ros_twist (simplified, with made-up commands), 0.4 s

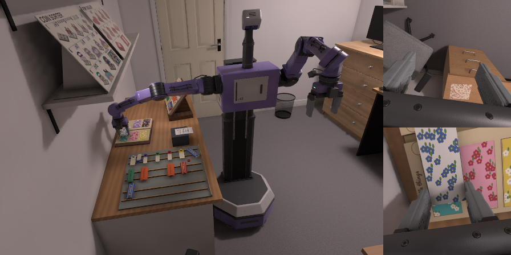R -33 -812 66, -25 1 -97, 5 100 0, 53. L 588 139 410, 0 0 -100, 0 100 0, 94. Base. Camera 1396 -439 884, -86 5 -51, 11 99 -8

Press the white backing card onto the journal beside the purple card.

right_twist: {linear: {x: 0.000, y: 0.000, z: 0.000}, angular: {x: 0.00, y: 0.00, z: 0.00}}
right_gripper: {position: 0.050}
left_twist: {linear: {x: 0.001, y: -0.001, z: 0.000}, angular: {x: 0.00, y: 0.00, z: 0.00}}
left_gripper: {position: 0.094}
cmd_vel: {linear: {x: -0.088, y: 0.000}, angular: {z: -0.001}}
